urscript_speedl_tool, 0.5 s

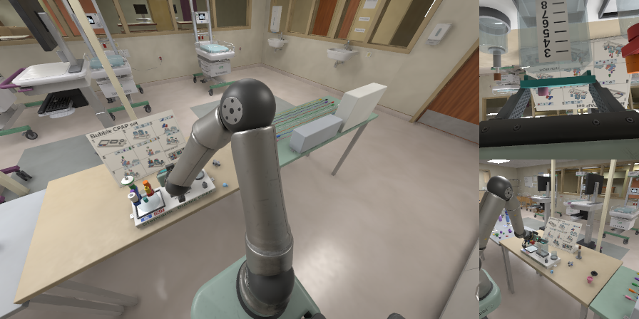R -306 532 483, -46 50 73, -85 0 -53, 89. Base. Camera 705, 0 69 72, 100 0 0

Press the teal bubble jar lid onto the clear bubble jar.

speedl(in_tool([0.007, -0.001, 0.007, 0.00, -0.01, -0.01]), a=5)
rq_move(73)
set_base([0.000, 0.000, 0.000])
